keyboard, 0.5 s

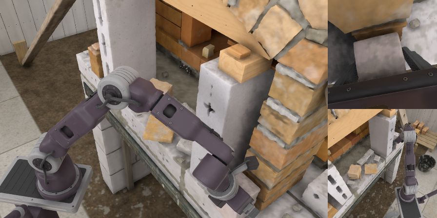R 202 697 431, 43 85 31, 59 0 -81, 94. Camera 742, 0 66 75, 100 -1 0

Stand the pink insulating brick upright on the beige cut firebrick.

> x35
